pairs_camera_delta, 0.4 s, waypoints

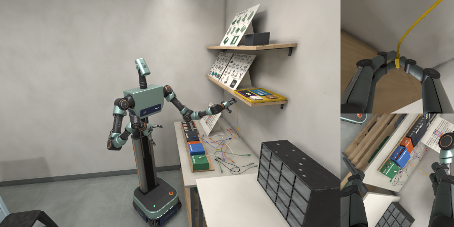R -99 167 1372, 59 45 67, 31 -89 33, 126, tips 0 -75 146, 12 74 147, -12 74 147. L 574 -106 1601, 83 -32 46, -25 52 81, 3, tips 0 11 144, 12 -9 146, -12 -9 147. Base. Camera 1800, -8 -93 -35

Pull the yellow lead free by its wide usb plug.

R: position x=+0 y=+0 z=+0 | L: position x=-2 y=+0 z=-1 rotation rx=+0.6 ry=-0.1 rz=-0.4 grip=-3 thumb thumb_x=+0 thumb_y=-11 thumb_z=-5 index index_x=+0 index_y=+11 index_z=-5 middle middle_x=+0 middle_y=+10 middle_z=-5 | base forward=+0 left=+0 turn_left=+0.0
